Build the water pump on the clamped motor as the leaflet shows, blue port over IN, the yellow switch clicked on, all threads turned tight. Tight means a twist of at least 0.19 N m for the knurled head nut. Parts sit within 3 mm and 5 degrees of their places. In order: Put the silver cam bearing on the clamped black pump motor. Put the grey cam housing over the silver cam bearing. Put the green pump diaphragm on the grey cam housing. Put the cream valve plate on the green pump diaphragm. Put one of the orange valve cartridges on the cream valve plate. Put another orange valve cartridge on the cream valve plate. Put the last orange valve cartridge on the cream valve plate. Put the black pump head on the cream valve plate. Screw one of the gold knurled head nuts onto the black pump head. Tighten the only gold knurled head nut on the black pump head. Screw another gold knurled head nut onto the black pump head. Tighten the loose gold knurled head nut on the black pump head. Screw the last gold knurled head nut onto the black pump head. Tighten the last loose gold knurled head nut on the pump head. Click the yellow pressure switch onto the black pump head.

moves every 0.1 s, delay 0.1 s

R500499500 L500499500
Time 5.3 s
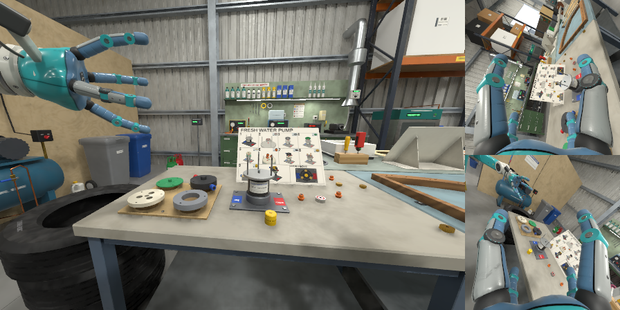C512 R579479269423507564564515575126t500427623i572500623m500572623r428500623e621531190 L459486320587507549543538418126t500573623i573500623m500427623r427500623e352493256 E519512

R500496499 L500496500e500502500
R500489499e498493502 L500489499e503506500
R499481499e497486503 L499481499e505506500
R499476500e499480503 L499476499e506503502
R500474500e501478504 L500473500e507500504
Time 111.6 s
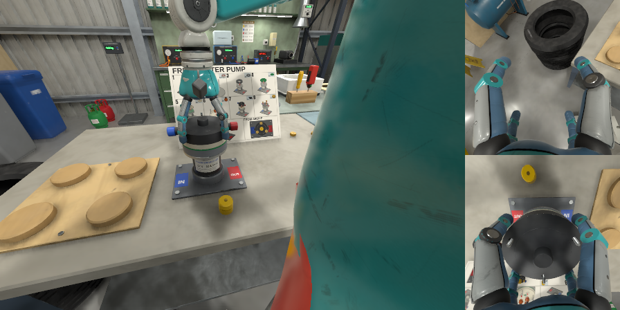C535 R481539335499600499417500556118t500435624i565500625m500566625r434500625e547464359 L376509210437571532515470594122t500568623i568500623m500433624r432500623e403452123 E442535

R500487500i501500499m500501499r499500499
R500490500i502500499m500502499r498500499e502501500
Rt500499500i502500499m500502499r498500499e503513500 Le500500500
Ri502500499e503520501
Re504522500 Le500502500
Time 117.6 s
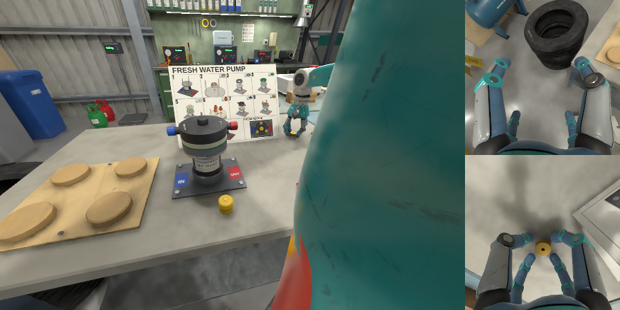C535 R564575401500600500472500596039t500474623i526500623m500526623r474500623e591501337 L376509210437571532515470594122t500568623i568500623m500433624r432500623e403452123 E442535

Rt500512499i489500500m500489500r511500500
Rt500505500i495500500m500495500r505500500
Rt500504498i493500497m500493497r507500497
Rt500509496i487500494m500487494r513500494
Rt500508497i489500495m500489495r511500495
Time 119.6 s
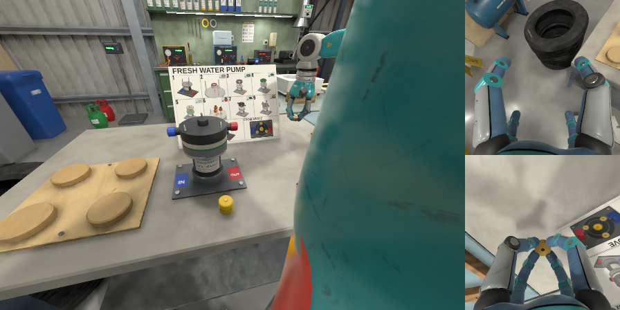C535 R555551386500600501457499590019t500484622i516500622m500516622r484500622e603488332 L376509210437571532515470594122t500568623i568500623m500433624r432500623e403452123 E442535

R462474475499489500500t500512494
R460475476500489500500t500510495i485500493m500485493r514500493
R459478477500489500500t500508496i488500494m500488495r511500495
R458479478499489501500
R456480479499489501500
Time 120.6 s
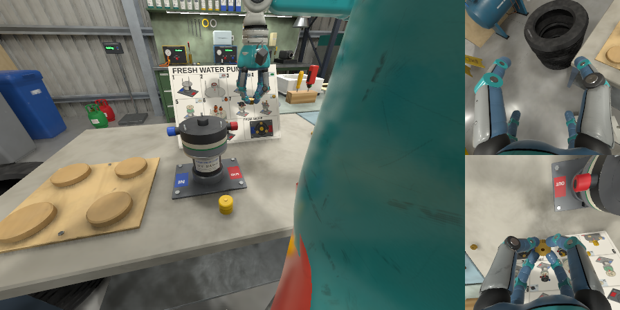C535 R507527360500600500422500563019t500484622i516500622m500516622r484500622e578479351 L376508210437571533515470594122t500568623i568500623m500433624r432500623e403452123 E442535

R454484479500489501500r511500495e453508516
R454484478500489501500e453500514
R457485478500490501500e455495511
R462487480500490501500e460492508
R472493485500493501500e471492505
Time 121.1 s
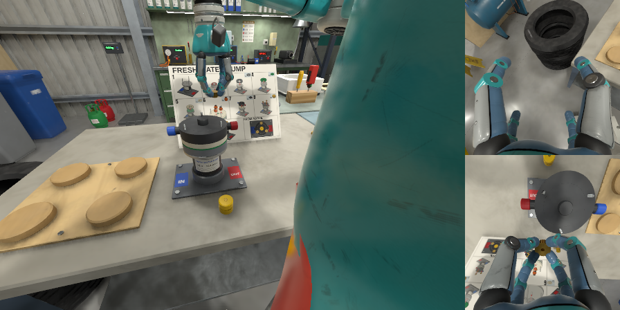C535 R485520350500600500412500548019t500484622i516500622m500516622r484500622e558480357 L376509210437571532515470594122t500568623i568500623m500433624r432500623e403452123 E442535

R485502491500496500500e484497502
R495505496e494500500
hold
hold
R501499499500500501500
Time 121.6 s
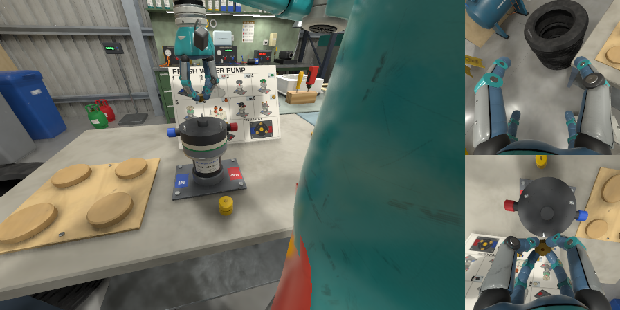C535 R479522346500600500410500543019t500484622i516500622m500516622r484500622e549479358 L376509210437571532515470594122t500568623i568500623m500433624r432500623e403452123 E442535

hold
hold
hold
hold
R500499500500496500500
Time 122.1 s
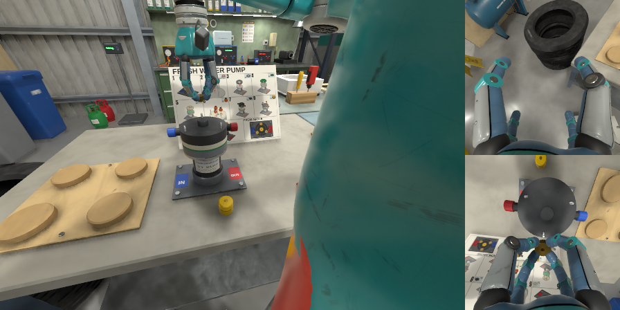C535 R479522346500600500410500543019t500484622i516500622m500516622r484500622e550479358 L376509210437571532515470594122t500568623i568500623m500433624r432500623e403452123 E442535

R500499501500492500500
R500499501500487500500
R500500500500484500500
R500500500500482500500
R500500500500482500500
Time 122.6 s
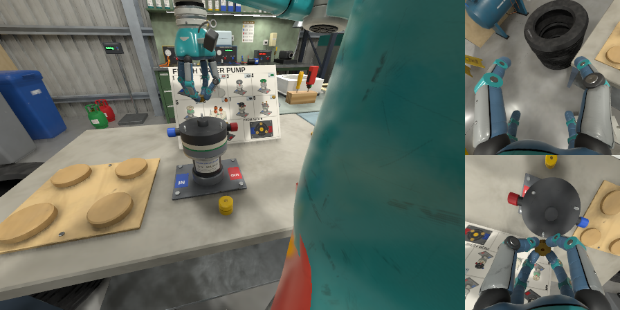C535 R478523346500600500403500523019t500484622i516500622m500516622r484500622e550479358 L376509210437571532515470594122t500568623i568500623m500433624r432500623e403452123 E442535

R500499500500482500500
R500500500500483500500
R500505500500486500500
R500511500500490500500
R501514500500495500500
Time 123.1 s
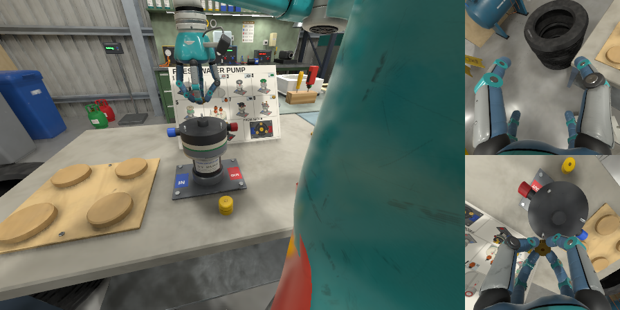C535 R478526347500600500400500491019t500484622i516500622m500516622r484500622e549480358 L376509210437571532515470594122t500568623i568500623m500433624r432500623e403452123 E442535

R501514500
R501512499
R500509499
R500506500
R501505500
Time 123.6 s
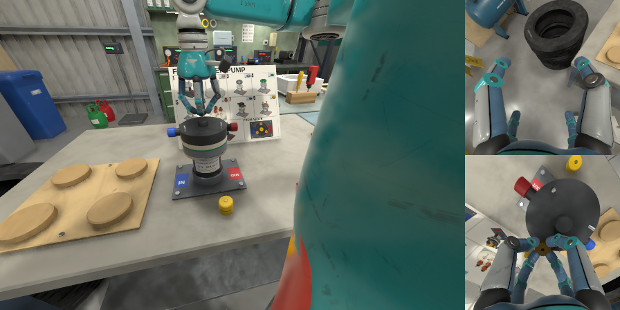C535 R478532347500600500401500489019t500484622i516500622m500516622r484500622e550482358 L376509210437571532515470594122t500568623i568500623m500433624r432500623e403452123 E442535

hold
R501501500t500509495i487500493m500487493r512500494
Rt500511494i485500492m500485492r514500492
Rt500512494i483500491m500483491r516500492
R501501500500504500500i482500490m500482490r517500491
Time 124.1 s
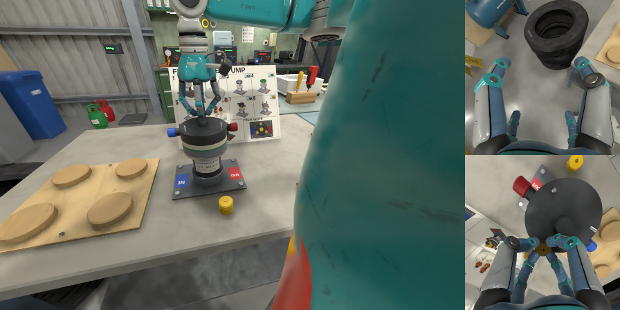C535 R478533347500600500401500489018t500485622i516500622m500516622r485500621e550483358 L376509210437571532515470594122t500568623i568500623m500433624r432500623e403452123 E442535

R501501500500523500500
R501501500500544500500
R501501500500554500500
R501500500500556500500
R501500500500556500500
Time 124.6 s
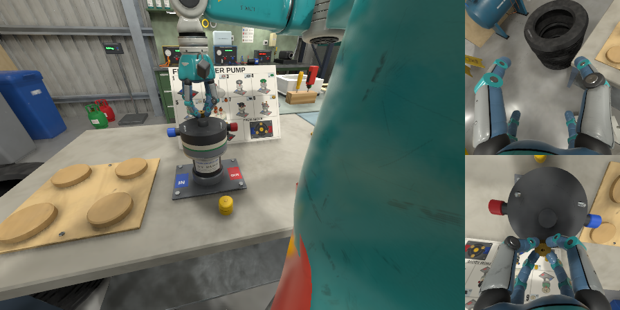C535 R478533347500600500414500552018t500485622i516500622m500516622r485500621e550484358 L376509210437571533515470594122t500568623i568500623m500433624r432500623e403452123 E442535

R501501501500556500500
R501501501500556501500
R501500501501556501500e501508499
R501500501501556500500
R501500501500556500500
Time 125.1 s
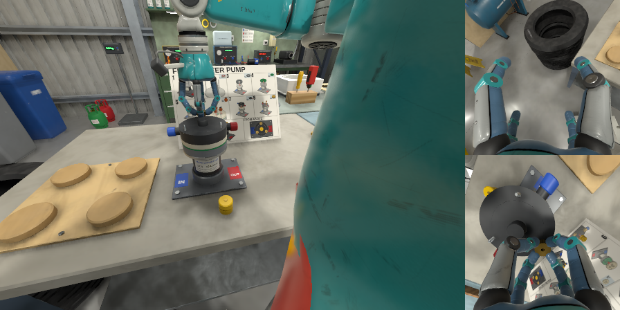C535 R478532347500600500512500599018t500484622i516500622m500516622r485500621e549487357 L376509210437571533515470594122t500568623i568500623m500433624r432500623e403452123 E442535

R501501501500556500500
R501500501500556500500
R501500501501556500500
R501501501501556500500e500499500
R501500501501556500500
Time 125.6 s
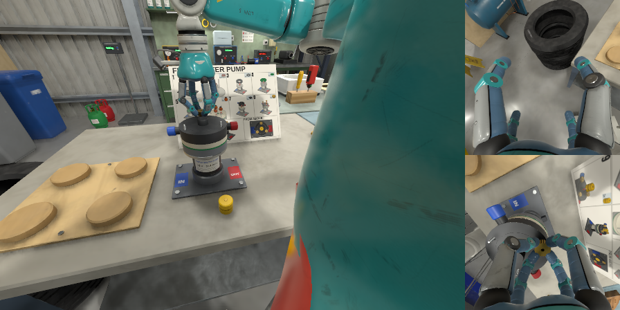C535 R478532347500600500592500539018t500484622i516500621m500516622r485500621e549489357 L376509210437571533515470594122t500568623i568500623m500433624r432500623e403452123 E442535

R501500501500556500500
R501500501500556500500
R502500501501556500500e500499500
R502500501501556500500e501495501
R502500501500556500500
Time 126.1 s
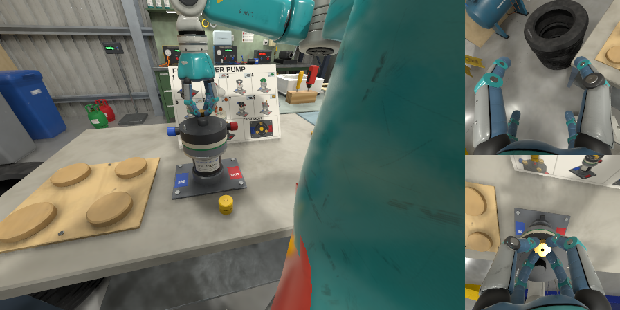C535 R478532347500600500580500440018t500484622i516500621m500516622r484500621e549489357 L376509210437571533515470594122t500568623i568500623m500433624r432500623e403452123 E442535

R502500501500556500500
R502500501500556500500
R502500500501556500500e500495501
R502500500500556499500
R501500500500556500500
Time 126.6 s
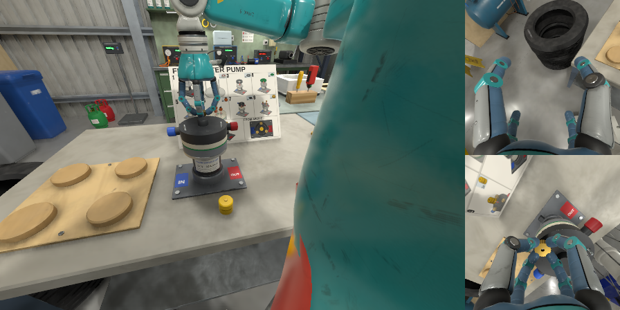C535 R478532347500600500498500400018t500485622i516500621m500516622r484500621e549489357 L376509210437571532515470594122t500568623i568500623m500433624r432500623e403452123 E442535

R502500500500555500500
R502500500500555500500
R501500500500553500500t500510495i487500494m501486494r513500494
R501500500500537500500t500503498i495500498m500495498r505500498
R501500500500520500500t500499500i501500500m500501500r499500500
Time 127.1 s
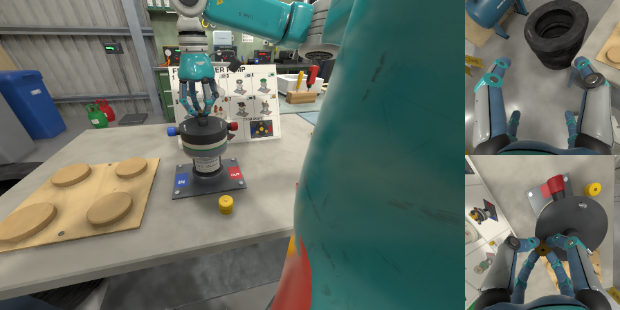C535 R478532347500600500413500450019t500484622i517500622m500517622r484500622e549492356 L376509210437571532515470594122t500568623i568500623m500433624r432500623e403452123 E442535

Rt500498500i502500500m500502500r498500500
R501500500500502500500t500497500i503500500m500503500r497500500
R501500500t500496500i504500500m500504500r496500500
R501499500500500500500t500495500i505500500m500505500r495500500
Rt500495501i504500501r495500501
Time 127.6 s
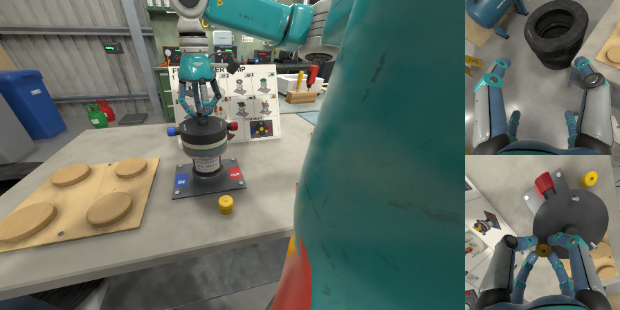C535 R478533347500600500410500457029t500479622i521500622m500521622r480500622e549492356 L376509210437571532515470594122t500568623i568500623m500433624r432500623e403452123 E442535

R500497499500498500500i503500501m500503501r496500501
R500493499500491500500t500498501
R500489500500481500500
R500492500500466500500
R501497499500453499500
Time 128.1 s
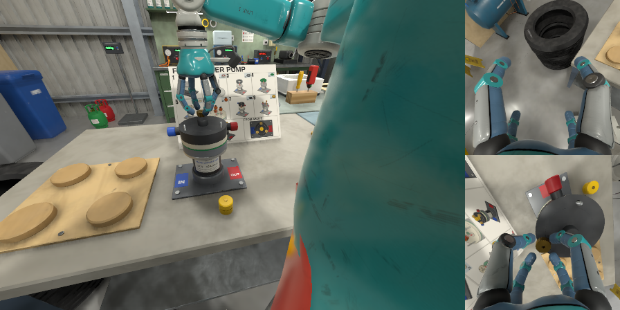C535 R478530347500600500427500432035t500476623i524500623m500524623r476500623e549490356 L376509210437571532515470594122t500568623i568500623m500433624r432500623e403452123 E442535

R501498500500448500500i501500500
R500498500499448500500
R501499499499448500500
R501499500500447500500
R500499500500447500500
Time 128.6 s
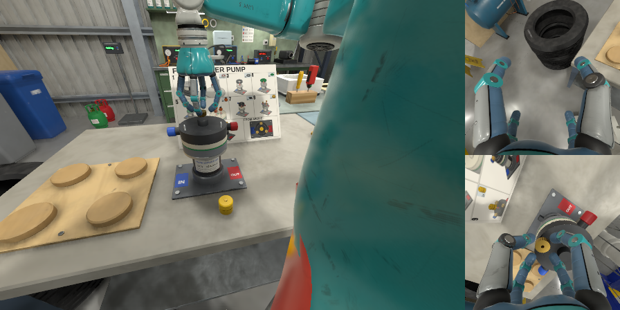C535 R478530347500600500507499400035t500476623i525500623m500525623r476500623e549487357 L376509210437571532515470594122t500568623i568500623m500433624r432500623e403452123 E442535

R500498499500447500500
R501499499500447500500
R501499500500447500500
R501498500500448500500
R500498500500448500500
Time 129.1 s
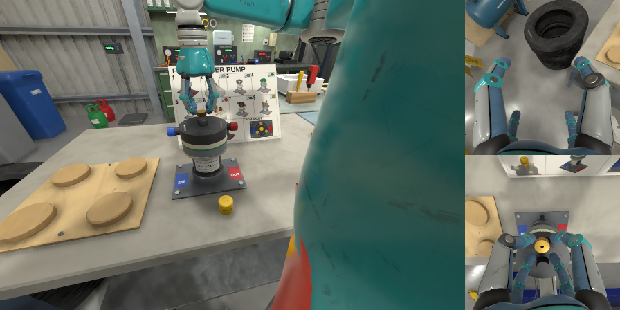C535 R478530347500600500588500452035t500476623i525500623m500525623r476500623e549484358 L376509210437571532515470594122t500568623i568500623m500433624r432500623e403452123 E442535

R500499499500447500500
R501499500500447500500
R501499500500447500500
R501499500500448500500
R500498500500448499500
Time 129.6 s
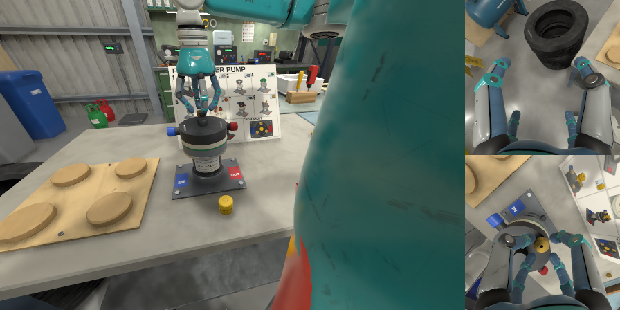C535 R478530347500600500583500556035t500476623i525500623m500525623r476500623e550481358 L376509210437571532515470594122t500568623i568500623m500433624r432500623e403452123 E442535

R500498499500447499500
R501499499499447500500
R501499500499448500500
R501499500500448500500
R500499500500447500500
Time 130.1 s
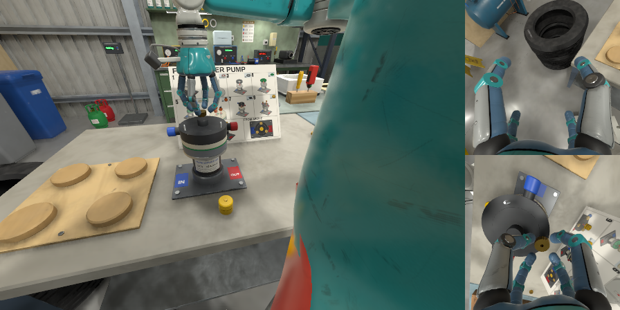C535 R478530347500600500497500600035t500476623i525500623m500525623r476500623e550479358 L376509210437571532515470594122t500568623i568500623m500433624r432500623e403452123 E442535

R500499500500447500500
R501498500500447500500
R501498499500447499500
R501499499500447499500
R500499500500448500500
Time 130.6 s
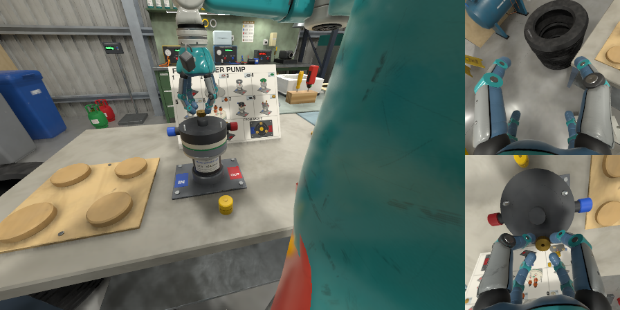C535 R478530347500600500414500551035t500476623i525500623m500525623r476500623e550478359 L376509210437571532515470594122t500568623i568500623m500433624r432500623e403452123 E442535

R500500500500451500500t500505500i496500500m500495500r504500500
R501504499500463500500i490500500r509500500
R501507499500476500500t500505500m500495500r504500500
R501505500500489500500t500505500i495500500m500495500r504500500
R500501500500497500500t500505500i501500500m500495500r504500500
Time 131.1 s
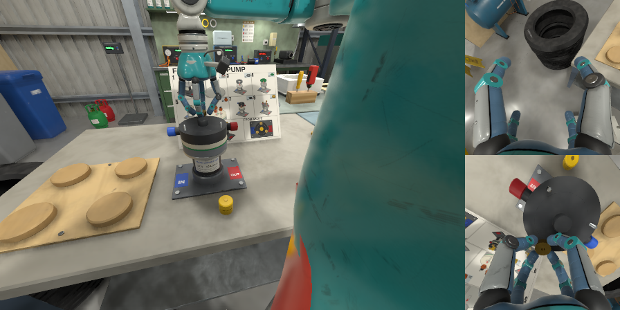C535 R478532347500600500400500495026t500481623i518500624m500520623r481500623e550478359 L376509210437571532515470594122t500568623i568500623m500433624r432500623e403452123 E442535

Rt500502499i495500498m500496498r504500499
Rt500505497i488500495m500491495r509500496
R500499500500506500500t500506496i486500494m500490495r509500495
R501499500500526500500i488500495
R501499500500545500500
R500498500500553500500
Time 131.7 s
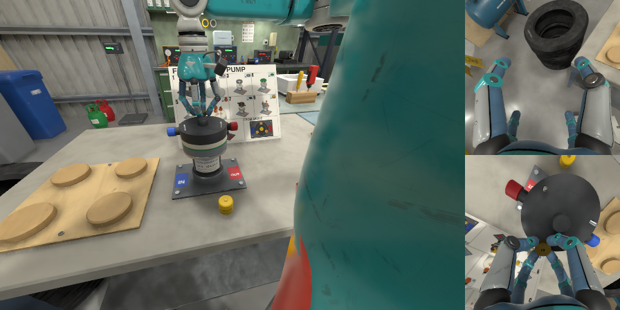C535 R478533347500600500402500520021t500483622i518500623m500518623r483500622e550479358 L376509210437571532515470594122t500568623i568500623m500433624r432500623e403452123 E442535

R500498500500555500500
R500498500501555501500m501492496
R500498500501555501500t500507497i487500494m501490496r510500496
R500498500500555500500t500508496i485500493m501489495r511500495
R500498501500555500500t500509496i484500492m501488494r513500494e499508499
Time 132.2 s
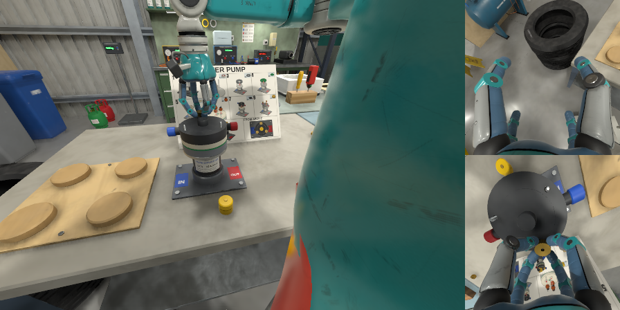C535 R478533347500600500468500595021t500483623i518500623m500517623r483500622e550481358 L376509210437571532515470594122t500568623i568500623m500433624r432500623e403452123 E442535

R500498501501555501500m501488494
R501498500501555501500m501488494
R501498500500556500500m501488494
R501498501500556500500
R501498501501555500500
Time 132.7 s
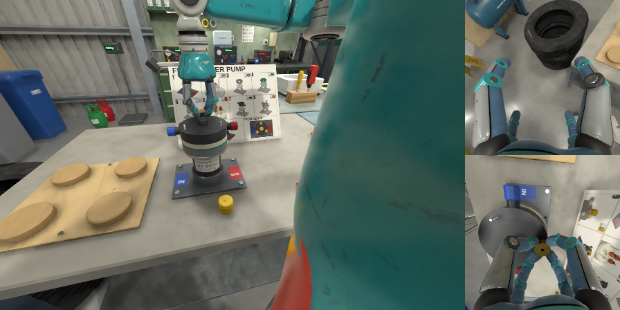C535 R478532347500600499566500575021t500483623i517500623m500517622r483500622e550483358 L376509210437571532515470594122t500568623i568500623m500433624r432500623e403452123 E442535

R501498500501555500500
R501498501501555500500
R501498501501555500500
R501498501501555501500i485499493m501488495r514499493
R501498501500555501500
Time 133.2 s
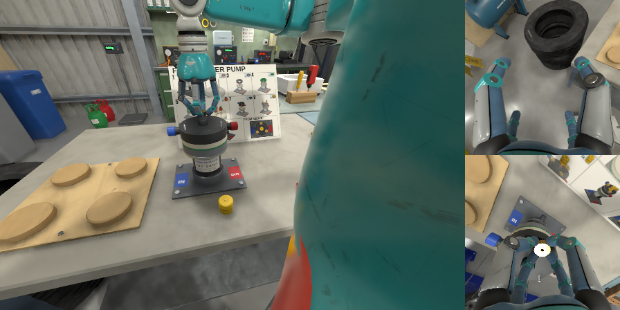C535 R478532347500600500598500481021t500483622i517500623m500517622r483500623e550486357 L376509210437571532515470594122t500568623i568500623m500433624r432500623e403452123 E442535

R501498500500555500500
R501498500500555500500i486499493m501487494r514499493
R501498500501555500500
R501498500501555500500t500507496i487499493m501488494r513499493
R501498500500556500500t500506497i488499494m501490495r511499495
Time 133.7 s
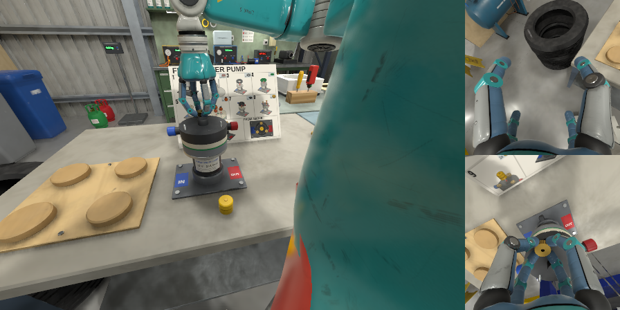C535 R478532347500600500543500409021t500483622i517500623m500518623r483500623e549488357 L376509210437571532515470594122t500568623i568500623m500433624r432500623e403452123 E442535

R501498500500556500500t500505498i490499495m501491496r509499496e499499500
R501498500501555500500i489499495m501490496r510499496
R501498500501555500500i489499495m501491496r509499496e500500500
R501498500500555501500t500506497i487499494m501489495r511499495
R501498500500551501500t500505498i490499496m501492496r508499496
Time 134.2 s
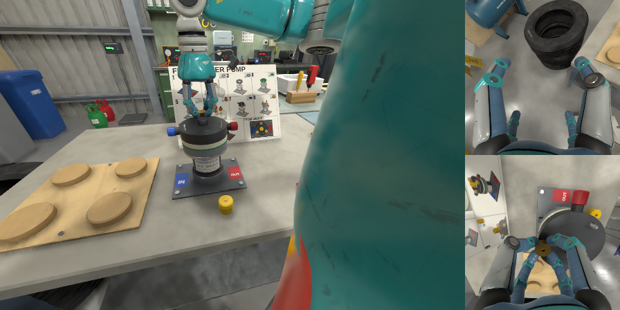C535 R478532347500600500434500425022t500483623i517500623m500518623r483500623e549489357 L376509210437571532515470594122t500568623i568500623m500433624r432500623e403452123 E442535

R501498500500535500500t500501499i497500499m500498499r502500499
R501498500500518500500t500499500i501500500m500501500r499500500
R501498500500507500500t500498500i502500500m500502500r497500500
Rt500496500i503500499m500503500r496500500
Rt500495500i505500499m500504500r495500500
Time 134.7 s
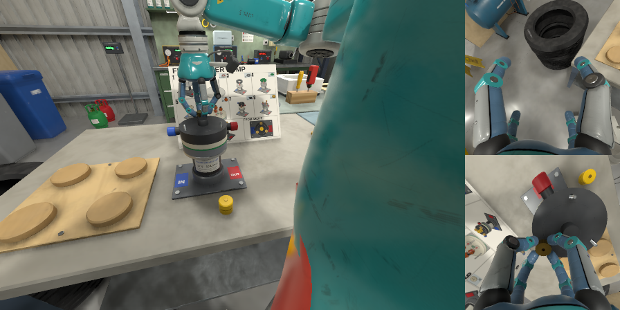C535 R478532347500600500408500461025t500482623i520500624m500520623r482500623e549490356 L376509210437571532515470594122t500568623i568500623m500433624r432500623e403452123 E442535

R500499499t500495500m500504500r495500500
hold
R501497499500496500500
R501493500500489500500
R500491500500477500500
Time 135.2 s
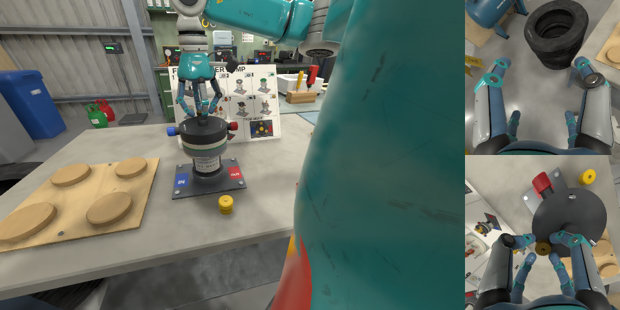C535 R478532347500600500409500459035t500476623i524500623m500524623r476500623e549490356 L376509210437571532515470594122t500568623i568500623m500433624r432500623e403452123 E442535

R500494499500461500500
R501498499500451500500
R501499500500448500500
R500499500500447500500
R500499500500447500500
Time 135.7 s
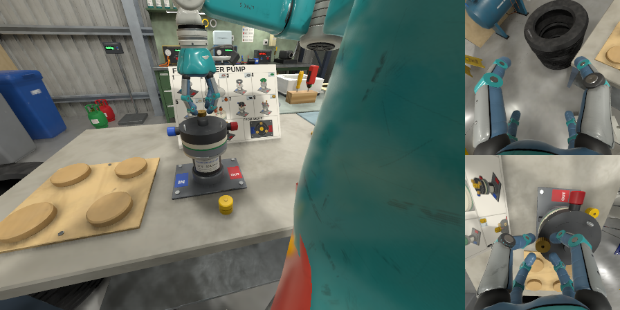C535 R478530347500600500469500405035t500476623i524500623m500524623r476500623e549486357 L376509210437571532515470594122t500568623i568500623m500433624r432500623e403452123 E442535

R501498500500447499500
R501499499500446499500
R500499499500446500500
R500498500499447500500
R501498500499447500500
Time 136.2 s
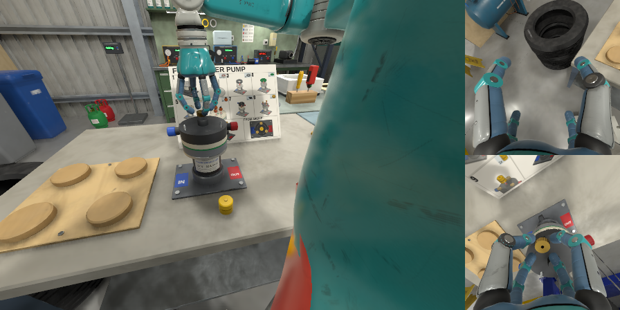C535 R478530347500600500557500418035t500476623i524500623m500524623r476500623e549484358 L376509210437571532515470594122t500568623i568500623m500433624r432500623e403452123 E442535

R501499500500447500500
R501499499500447500500
R501499499500447500500
R500498500500447500500
R500498500500447500500
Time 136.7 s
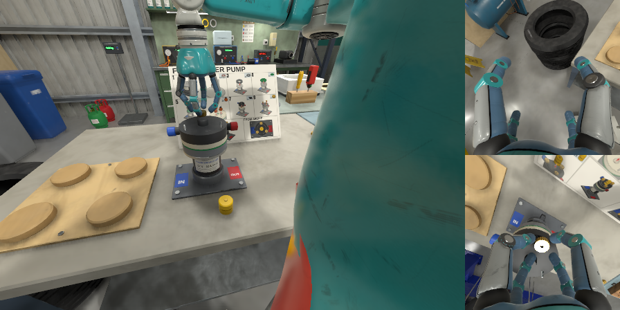C535 R478530347500600500599500514035t500476623i524500623m500524623r476500623e549481358 L376509210437571532515470594122t500568623i568500623m500433624r432500623e403452123 E442535

R501499500500447500500
R501499500500447500500
R501499499499447500500
R500499499499447499500
R500498500500447499500
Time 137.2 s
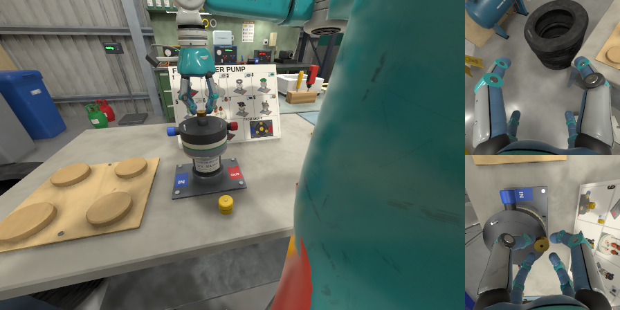C535 R478530347500600500541500591035t500476623i525500623m500524623r476500623e550479358 L376509210437571532515470594122t500568623i568500623m500433624r432500623e403452123 E442535

R501498500500447500500
R501499500500447500500
R501499500500447500500
R500499500500447500500
R500499499500447500500
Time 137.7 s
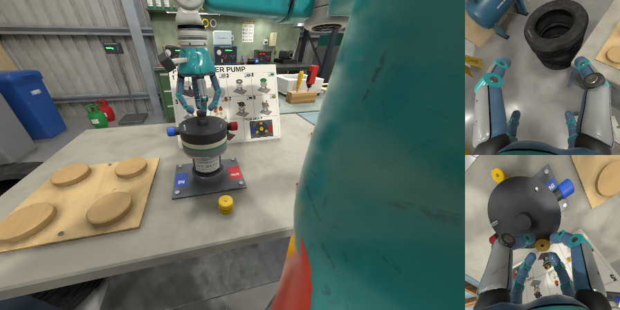C535 R478530347500600500445500583035t500476623i525500623m500524623r476500623e550478359 L376509210437571532515470594122t500568623i568500623m500433624r432500623e403452123 E442535

R501498499500447500500
R501498500500447499500
R500501500500453499500t500507500i493500500m500495500r506500500
R500506499499466500500t500509500i490500500r510500500
R501507499499480500500t500504500i496500500m500495500r506500500
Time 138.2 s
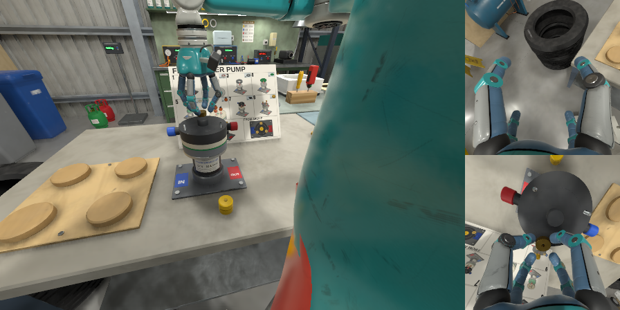C535 R478530347500600500401500512033t500477623i524500623m500524623r477500623e550477359 L376509210437571532515470594122t500568623i568500623m500433624r432500623e403452123 E442535

R501504500500492500500t500504500i495500500m500495500r504500500
Rt500499500i499500500m500495500r503500500
Rt500502499i496500498m500497498r503500499
Rt500505497i491500495m500493496r507500496
R501498500500511500500t500507497i489500495m500491495r509500495
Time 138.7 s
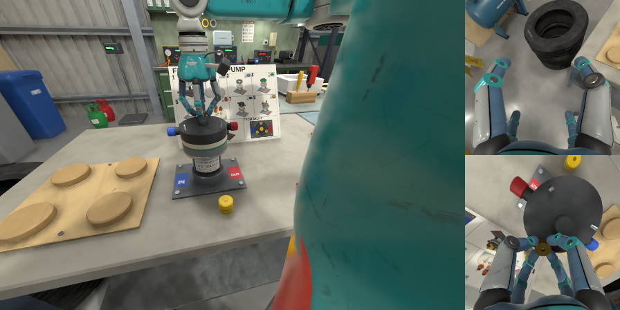C535 R478533347500600500400500494021t500483622i518500623m500517623r484500623e550478359 L376509210437571532515470594122t500568623i568500623m500433624r432500623e403452123 E442535

R501498500500532500500m500492496
R500498500501549500500
R500498500501555501500
R500498500500555501500t500506497i489500495r509500496
R500498500500555501500t500507497i488500495m500491496r510500496
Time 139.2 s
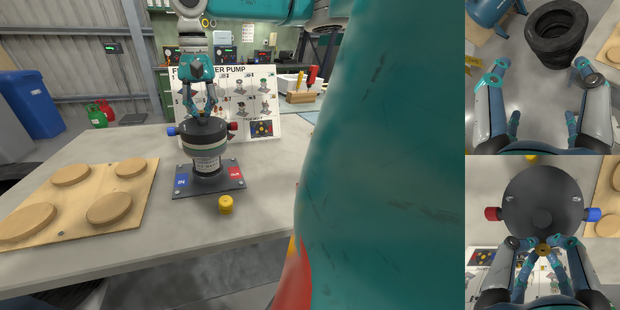C535 R478533347500600500429500570020t500484622i517500623m500517622r484500622e550479358 L376509210437571532515470594122t500568623i568500623m500433624r432500623e403452123 E442535

R500498500500555500500t500508496i486500493m500489495r512500494
R500498500501555500500t500509496
R500498501501555500500
R500498501500555501500
R500498501500556501500r513499494e501507499
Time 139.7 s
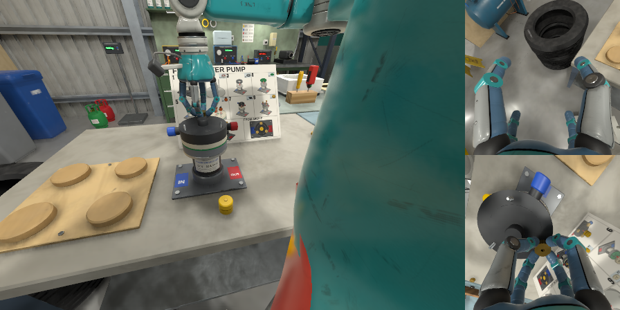C535 R478533347500600500525500597019t500484622i517500622m500516622r484500622e550481358 L376509210437571533515470594122t500568623i568500623m500433624r432500623e403452123 E442535

R500498501501556500500
R500498501501555500500
R501498501501555500500
R501498501501555501500
R501498501501555500500
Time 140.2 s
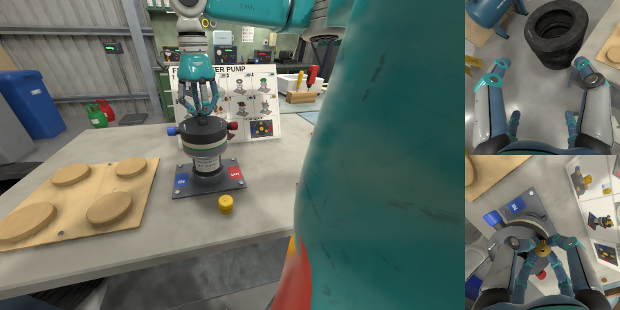C535 R478533346500600500596500527019t500484622i516500622m500517622r484500622e550484358 L376509210437571533515470594122t500568623i568500623m500433624r432500623e403452123 E442535

R501498501500555500500
R501498501500556500500
R501498501501556500500
R501498501501555500500
R502498501501555500500i487499494r513499493
